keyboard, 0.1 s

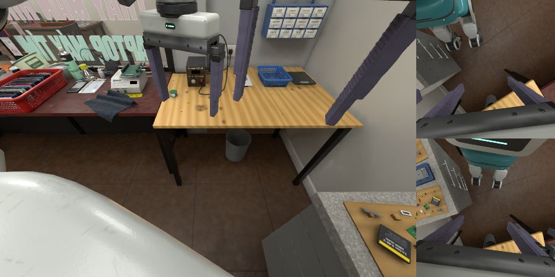R 115 128 200, 0 100 0, -89 0 45, 128. L -49 199 310, 0 100 0, -89 0 45, 128. Base. Head 27 46. Camera 409, 0 72 69, 100 0 0

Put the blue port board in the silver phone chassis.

B 2 0 -2.9
